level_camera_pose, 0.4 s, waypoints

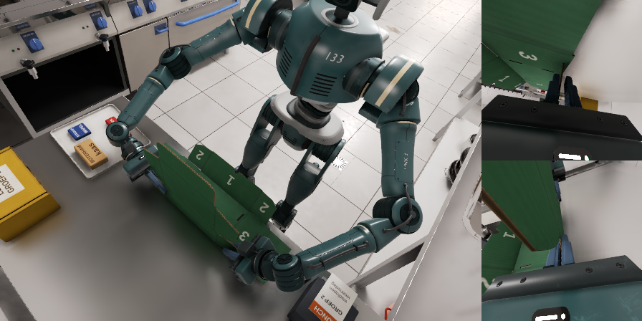R -126 741 438, 71 34 -61, -66 4 -75, 2. L 70 766 274, -54 70 47, -63 3 -78, 12. Base. Camera 806, 10 79 60, 99 -13 0
R469685360571534439434504425002 L517692319446570547437503422012 B500500500

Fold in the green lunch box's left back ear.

R469685360571534439434504425000 L519689318444568548436501423018
